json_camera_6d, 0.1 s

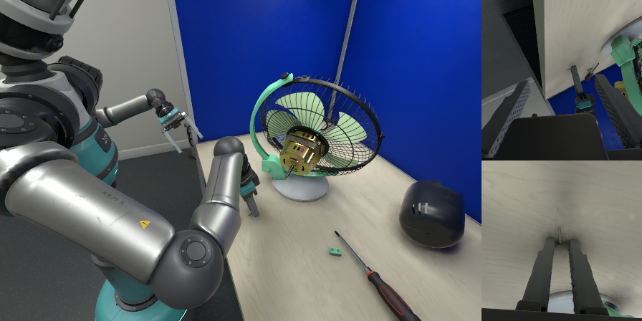R 37 143 647, 27 71 65, -42 -52 75, 17. L -183 -62 801, 61 77 -19, 79 -61 9, 80. Camera 507, -3 -81 -58
{"right": {"position": [0.037, 0.143, 0.647], "rotation": [-0.867, 0.474, -0.154, -0.416, -0.519, 0.747], "gripper": 0.017}, "left": {"position": [-0.183, -0.062, 0.801], "rotation": [0.042, 0.206, 0.978, 0.790, -0.606, 0.093], "gripper": 0.080}}

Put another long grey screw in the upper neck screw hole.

{"right": {"position": [0.038, 0.145, 0.647], "rotation": [-0.868, 0.472, -0.153, -0.414, -0.519, 0.747], "gripper": 0.000}, "left": {"position": [-0.183, -0.062, 0.801], "rotation": [0.042, 0.206, 0.978, 0.790, -0.606, 0.094], "gripper": 0.080}}
